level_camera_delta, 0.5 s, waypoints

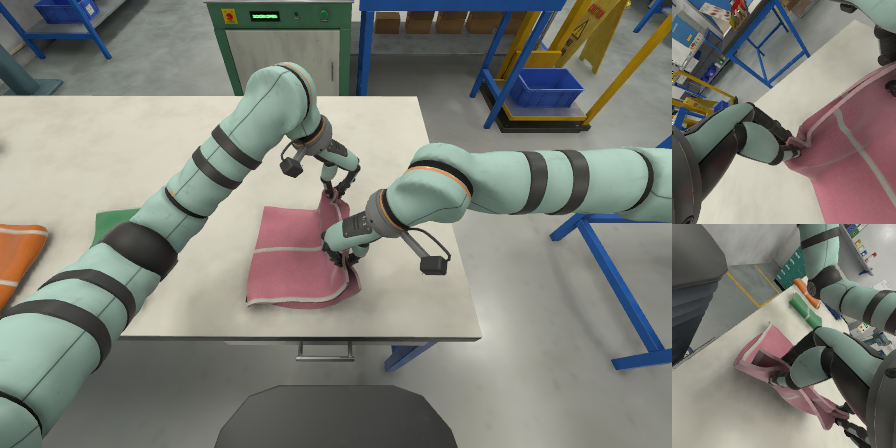R 10 408 199, -4 100 0, -100 -4 1, 2, tips 11 27 106, 14 42 105, 1 42 107. L 0 400 341, -15 99 -5, -96 -16 -24, 1, tips 16 -29 105, 19 -43 106, 4 -42 105. Base. Head 0 46. Camera 1307, 0 83 56, 100 0 0

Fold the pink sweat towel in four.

R458494500500500475498t504524491i502489495m503491496 L461500505503528478499t499479492i497514494m501505497 B501500500 E500499
